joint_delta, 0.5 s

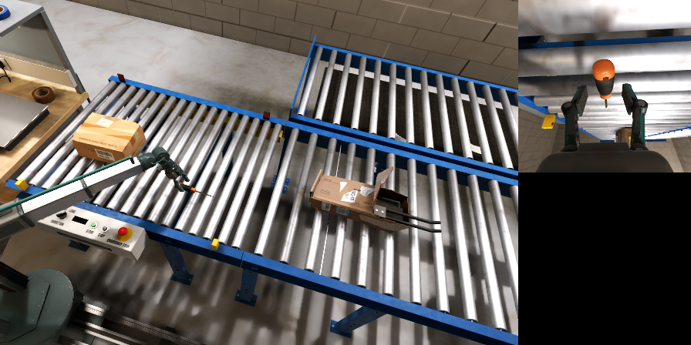R joints -33 88 214 217 -20 -74 -124, 888 450 816, 39 -14 -91, 34 94 0, 58. Torso joints 560. Base. Camera 1125 -457 2176, 10 58 -81, 99 -6 8

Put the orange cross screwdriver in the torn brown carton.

R504486503503500515501500 B500500500
